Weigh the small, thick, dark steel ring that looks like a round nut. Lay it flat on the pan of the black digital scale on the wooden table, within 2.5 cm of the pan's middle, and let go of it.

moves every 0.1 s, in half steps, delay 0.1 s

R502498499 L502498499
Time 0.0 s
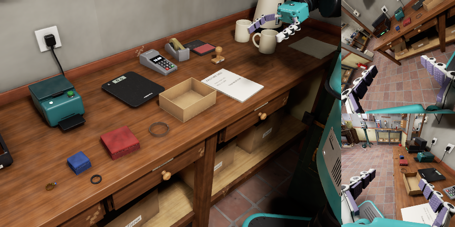C538 R567597473420534450452515587116e628497456 L563607290424547546564541565116e618501316

R491500493502500499500
R474506482503500497500
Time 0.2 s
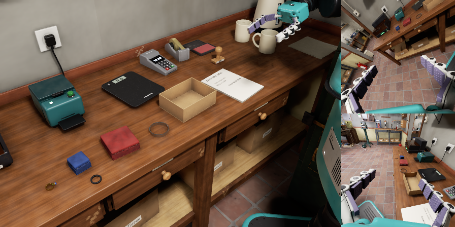C538 R567597473420534450452515587116e628497456 L563607290424547546564541565116e618501315

R452512466504500494500
R432518452507500491493
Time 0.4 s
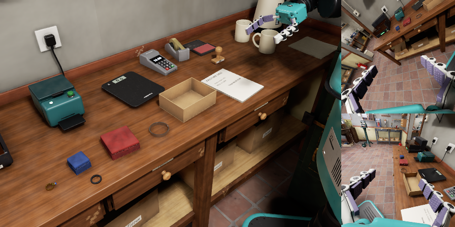C538 R564598471421535451452514587116e628497455 L563607290424547545564541565116e618501315

R417524440509500488500 L501496502
R406526433511500488486
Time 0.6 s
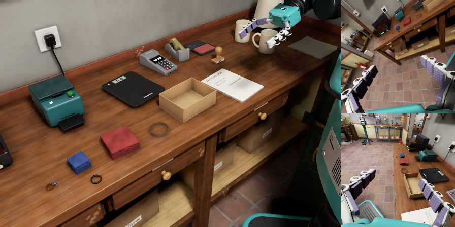C538 R558600466422539451452514587116e626497453 L563607290424547545564541565116e618501315

R401528429511500488500
R398530428512500487493
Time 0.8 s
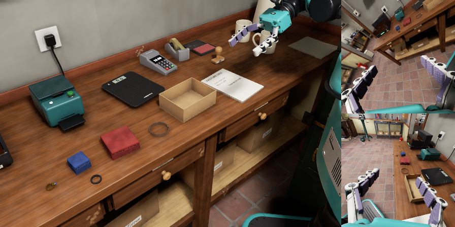C538 R549603460424543452453513587102e624496450 L563607290424547545564541565116e618501316

R398530428512500487500
R398530428512500487492
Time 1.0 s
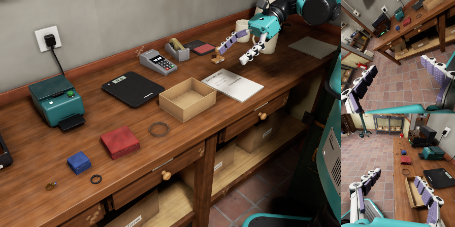C538 R539606454426549453453512587095e622496448 L563607290424547545564541565116e618500316

R398530428511500488500
R398532428511500488492
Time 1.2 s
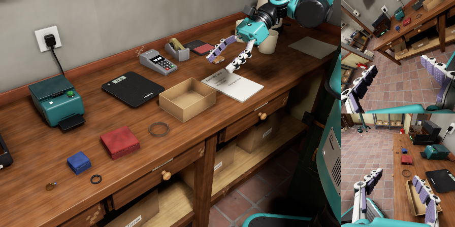C538 R530609447428554455453511588087e618497447 L563607290424547545564541565116e618500316

R398534428511500488500
R398534428511500488493
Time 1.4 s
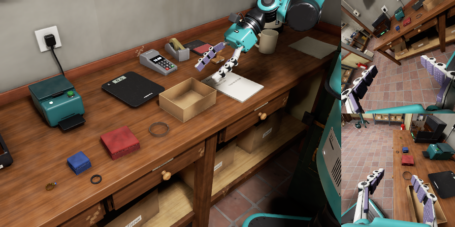C538 R521612441431558457454510588079e613498446 L563607290424547545564541565116e618500316

R398534428512500487500 L503498501
R397534431512500487493
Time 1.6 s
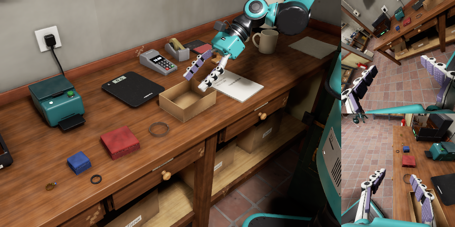C538 R511616434433562459454509588072e608499444 L563607290424547545564541565116e618500316

R397536431511498488500
R397538431511498488492
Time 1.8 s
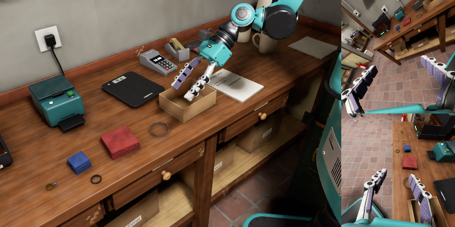C538 R500620426437568462454507588065e598502441 L563607290424547545564540565116e618501316

R399542430511500488500
R399542430511500488493
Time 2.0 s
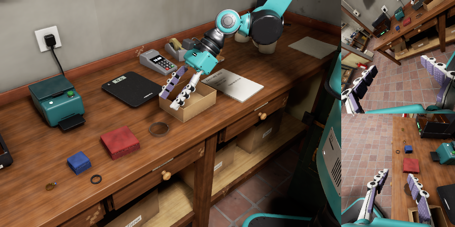C538 R493623422439570463454506588057e595504440 L563607290424547545564540565116e618501316

R399544430511500488500
R399546432512498487495
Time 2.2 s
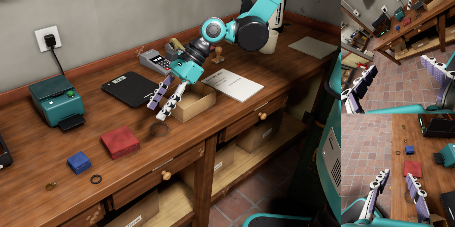C538 R484627415442574465454505589050e588507437 L563607290424547545564540565116e618501316

R400550434512500485500
R403552435512500485500
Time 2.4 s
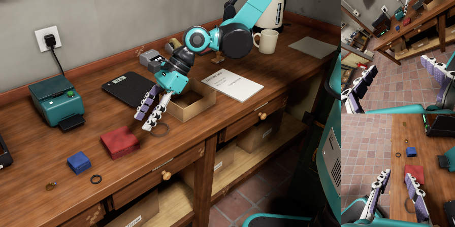C538 R475631409446578468453504588045e581512434 L563607290424547545564540565116e618501316

R403556437511500488500
R406560438511500488500
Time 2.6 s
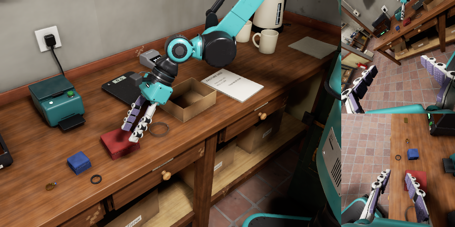C538 R466636403450581471454503589045e574517430 L563607290424547545564540565116e618501316

R414562443511500488500
R425562450509500488500
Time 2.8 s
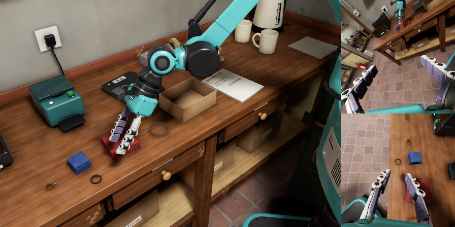C538 R455644396454585474454502589045e564528425 L563607290424547545564540565116e618500316

R440556462507500491500
R454550472506498494500
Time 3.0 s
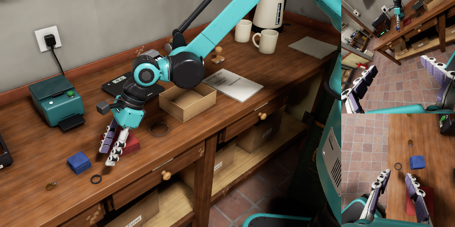C538 R450648393456587476454501589045e561532424 L563607290424547545564540565116e618500316

R468540482505500496500
R481530490503500497500
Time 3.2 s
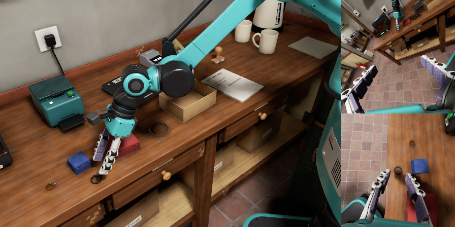C538 R446653391458588478453500588045e557539421 L563607290424547545564540565116e619500316

R492516494
hold
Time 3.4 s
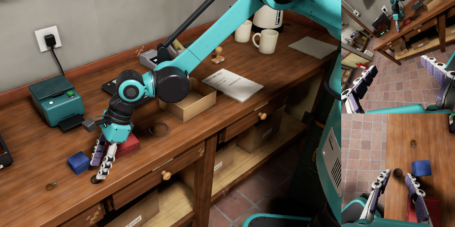C538 R444656389459589478453500588045e555543420 L563607290424547545564540565116e619500316

hold
hold
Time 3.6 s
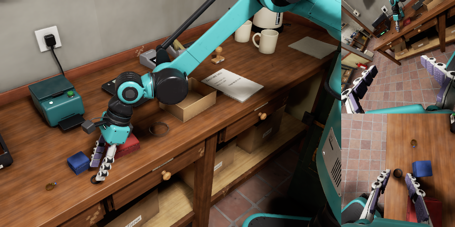C538 R444656389459589478453500588045e555544420 L563607290424547546564540565116e619500316

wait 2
R501494502
R503494503
R503494503
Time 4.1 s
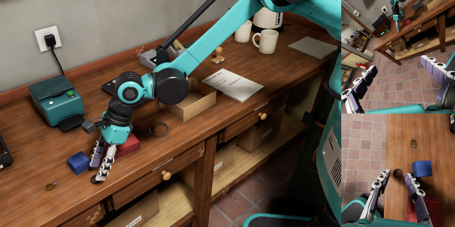C538 R444656389459589478453500588045e555544420 L563607290424547546564540565116e619501316

hold
hold
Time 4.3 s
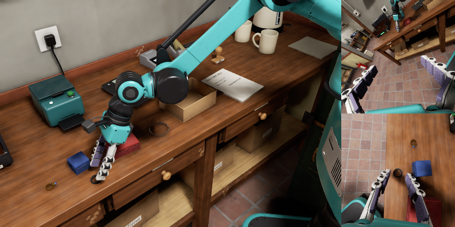C538 R444656389459589478453500588045e555544420 L563607290424547546564540565116e619501316

R496506499
R490516497
R487522494
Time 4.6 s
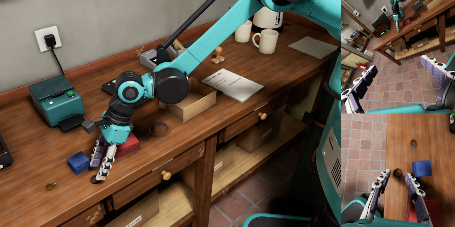C538 R444656389459589478453500588045e555544420 L563607290424547546564540565116e619500316

R487522494
R492516496
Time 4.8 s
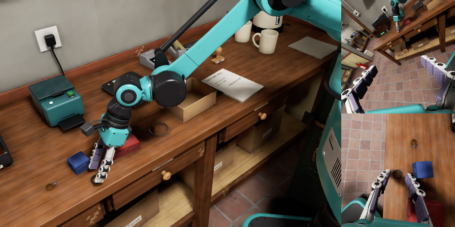C538 R442659389459589478453500588045e553548420 L563607290424547546564540565116e619501316

R495510498
R498504501
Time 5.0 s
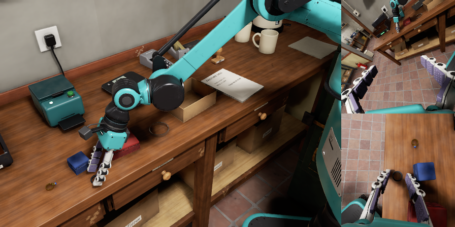C538 R441661388459589478453500588045e552550419 L563607290424547546564540565116e619500316

R500502500
R501498502
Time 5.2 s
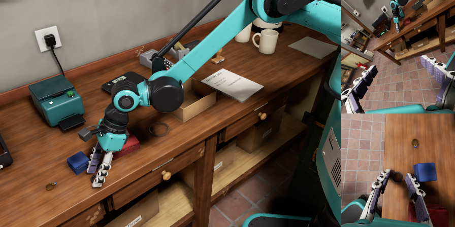C538 R441662388459589478453500588045e552550419 L563607290424547546564540565116e619500316

R501498502500500500460
R501496502500500500460
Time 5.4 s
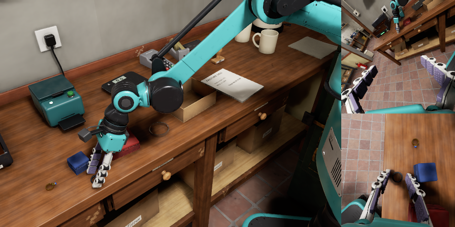C538 R441662388459589478453500588045e552551419 L563607290424547546564540565116e619500316

R503496501500500500460
R503496501500500500464
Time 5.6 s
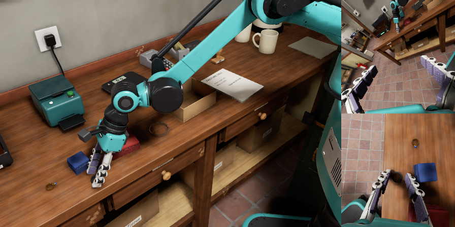C538 R441662388459589479453500588036e552551419 L563607290424547546564540565116e619500316

hold
hold
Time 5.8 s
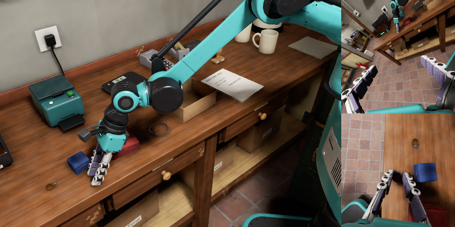C538 R441662388460589479453500588028e552551419 L563607290424547546564540565116e619501316

R503494501
R503486501
R503476503
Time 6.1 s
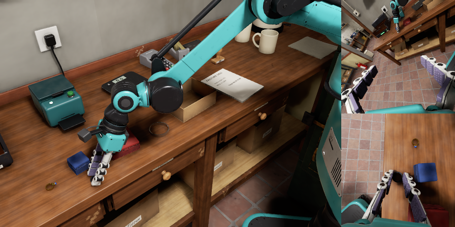C538 R441662388460589479453500588028e552551419 L563607290424547546564540565116e619501316

R502458506
R503444509
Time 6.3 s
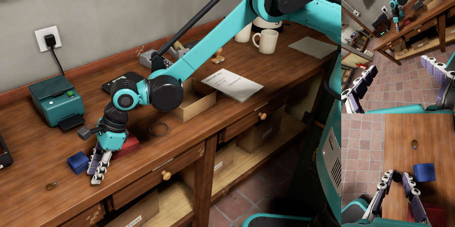C538 R441659388460589479453500588028e553548419 L563607290424547546564540565116e619501316

R503444514
R505456515
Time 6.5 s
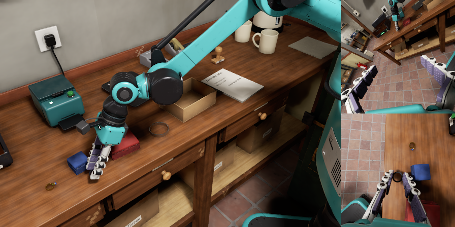C538 R441655389460589479453500588028e554547420 L563607290424547546564540565116e619501316

R504472511
R502486506
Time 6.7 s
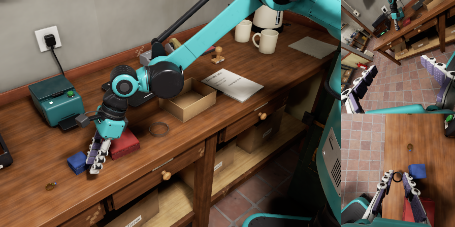C538 R442651390460589479453500588028e555544421 L563607290424547546564540565116e619501316

hold
hold
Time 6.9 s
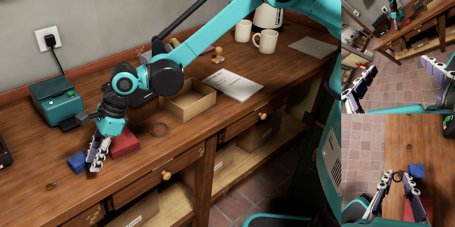C538 R441651390460589479453500588028e556543421 L563607290424547546564540565116e619501316

hold
R505492520500502500500
R508486542500506500500
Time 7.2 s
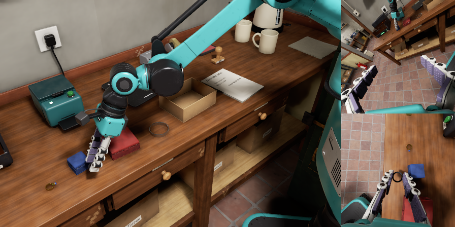C538 R441651390460589479453500588028e556543421 L563607290424547546564540565116e619501316

R514478569500510500500
R516476588500512500500
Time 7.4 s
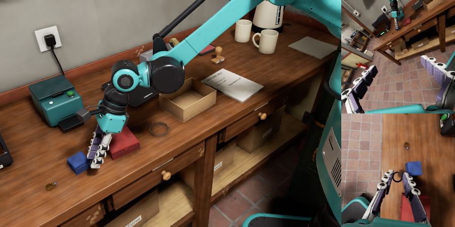C538 R442650395459589480455500589028e556541422 L563607290424547546564540565116e619501316

R520474603500514500500
R521478613500516500500
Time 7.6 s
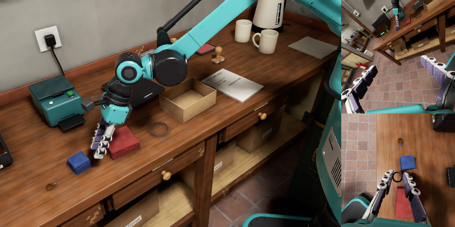C538 R443647403458589481459500591028e557538425 L563607290424547546564540565116e618501316

R521480620500518500500
R521482620500520500500
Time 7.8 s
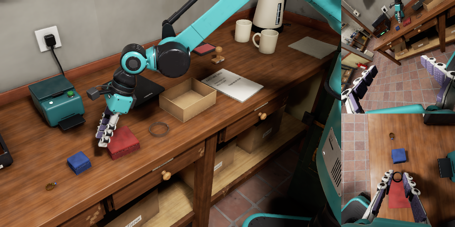C538 R445646413457589483463500593028e559535429 L563607290424547546564540565116e619501316

R522486622502520499500
R522488622502518499500
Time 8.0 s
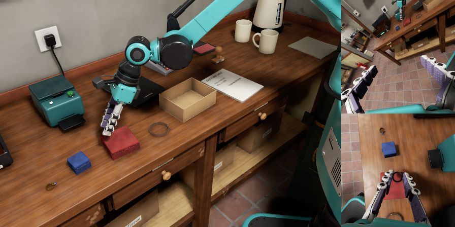C538 R447645423456589485469500595028e560533433 L563607290424547546564540565116e619501316

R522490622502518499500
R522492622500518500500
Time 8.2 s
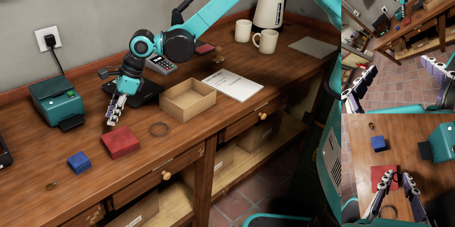C538 R449644437456589489476500597028e562530439 L563607290424547546564540565116e618501316

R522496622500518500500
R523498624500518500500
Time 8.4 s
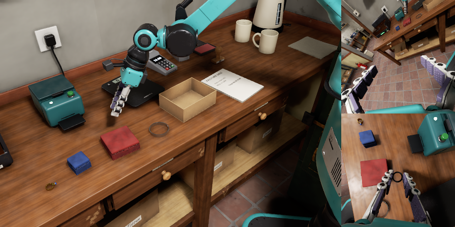C538 R451643448455589491481500598028e563529444 L563607290424547546564540565116e618501316

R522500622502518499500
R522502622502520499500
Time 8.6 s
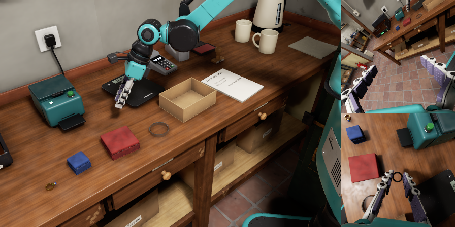C538 R452644456455589493485500599021e564529446 L563607290424547546564540565116e618501316

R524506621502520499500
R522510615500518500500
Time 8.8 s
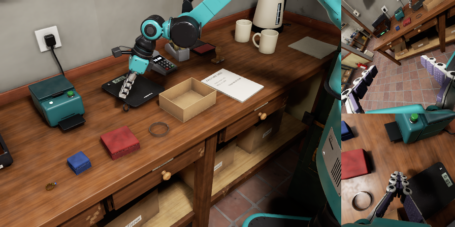C538 R455644469455589497493500600000e565529452 L563607290424547546564540565116e618501316

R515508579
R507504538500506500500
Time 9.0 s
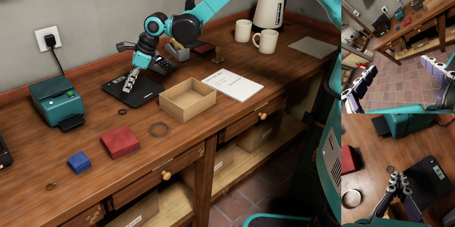C538 R456645477454589498496500600000e565530454 L563607290424547546564540565116e618501316

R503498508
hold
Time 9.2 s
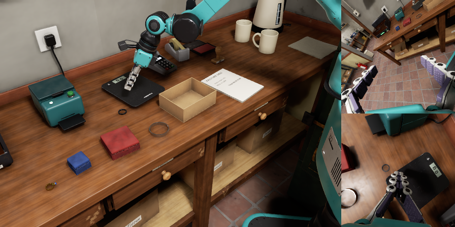C538 R456646479454589499497500600000e565530456 L563607290424547545564541565116e618501316

R502496499500500500517
R497500492500488500500
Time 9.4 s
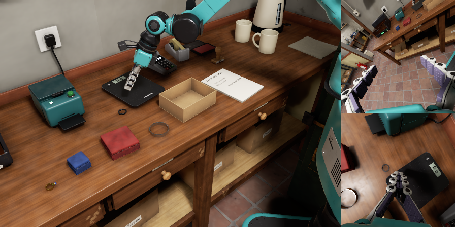C538 R456646479454589499498500600000e565530456 L563607290424547546564540565116e618501316

R493504481500476500538
R490508472500464500500
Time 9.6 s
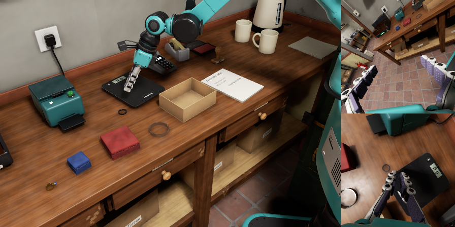C538 R456646478455589497494500600023e565531456 L563607290424547546564541565116e618501316

R488510466500456500510
R486514467500454500500
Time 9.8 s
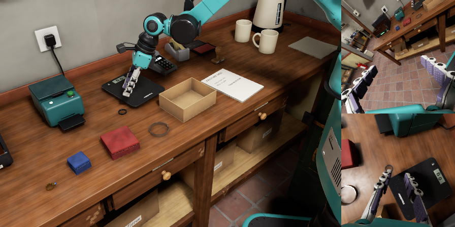C538 R455647475455589492483500598041e564532456 L563607290424547546564540565116e618501316

R487520469500452500500
R491526474500454500500
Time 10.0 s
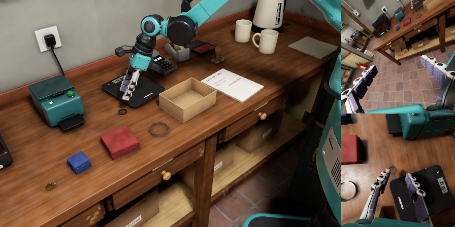C538 R453649472457589486468500595046e562534457 L563607290424547546564540565116e618501316

R495530480498454501500
R498528488498460501500
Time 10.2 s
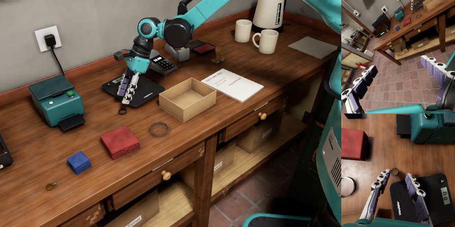C538 R452651470460589480455500589046e560537458 L563607290424547546564540565116e619501316

R500526494500466500500
R501516497500476500500
